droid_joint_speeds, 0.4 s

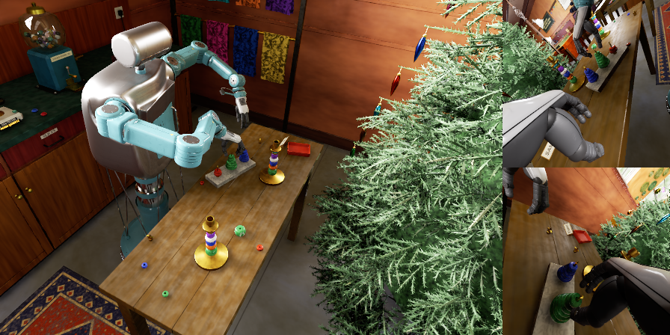R joints 90 13 -100 111 43 -74 83, 427 55 119, 0 0 -100, 90 43 0, 38, tips 15 20 124, 24 72 125, 7 72 125. L joints 64 87 -76 114 102 -41 -35, 402 347 103, 0 0 -100, -62 78 0, 50, tips 15 -14 125, 24 -79 125, 6 -79 125. Torso joints 320. Base. Camera 704 -1074 1010, -12 76 -64, 98 21 6

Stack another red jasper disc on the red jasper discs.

[0.08, 0.39, 0.06, 0.11, 0.07, -0.17, 0.18, 0.44, 0.000, 0.000, 0.000, 0.000, 0.005, 0.000, 0.000, 0.003, 0.002, 0.00, 0.00, 0.00, 0.00, 0.00, 0.00, 0.00, 0.48, 0.000, 0.000, 0.000, 0.000, 0.000, 0.000, 0.000, 0.000, 0.000, -0.002, 0.000, 0.000, 0.000]
